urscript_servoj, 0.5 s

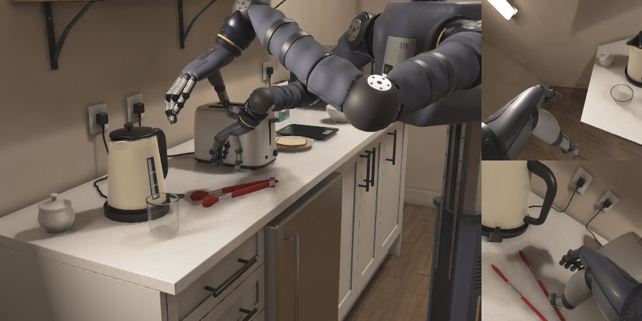R joints 17 54 -37 123 16 -97 97, 456 -330 83, 7 5 -100, 61 -79 0, 61, tips 15 9 124, 21 84 126, 4 85 125, -12 85 122, -27 87 109. L joints 76 24 -56 96 45 -99 54, 610 87 329, 0 0 -100, -100 0 0, 96, tips 15 12 123, 21 -106 124, 4 -106 125, -13 -107 122, -28 -104 102. Torso joints 852. Camera 834 1177 561, -26 -92 -29, -96 27 -2
servoj([0.3013, 0.9464, -0.6442, 2.1453, 0.2734, -1.6920, 1.6947]) # right
rq_move(94) # right
set_thumb([0.015, 0.009, 0.124]) # right
set_index([0.021, 0.084, 0.126]) # right
set_middle([0.004, 0.085, 0.125]) # right
set_ring([-0.012, 0.085, 0.122]) # right
set_little([-0.027, 0.087, 0.109]) # right
servoj([1.3282, 0.4131, -0.9796, 1.6673, 0.7852, -1.7333, 0.9380]) # left
rq_move(0) # left
set_thumb([0.015, 0.012, 0.123]) # left
set_index([0.021, -0.106, 0.124]) # left
set_middle([0.004, -0.106, 0.125]) # left
set_ring([-0.013, -0.107, 0.122]) # left
set_little([-0.028, -0.104, 0.102]) # left
set_torso([0.852])

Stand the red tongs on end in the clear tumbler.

servoj([0.2571, 0.8443, -0.6460, 2.1702, 0.1629, -1.8178, 1.8952]) # right
rq_move(93) # right
